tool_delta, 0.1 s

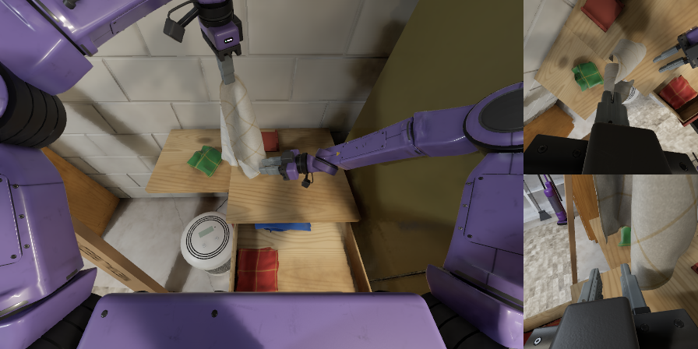R 10 488 385, -89 39 22, 24 0 97, 28. L -86 216 461, 0 98 21, 50 18 -85, 2. Base. Head 0 54. Camera 1530, 0 81 58, 100 0 0

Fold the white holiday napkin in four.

R508488526495502503500 L500500500500500500498 E500499
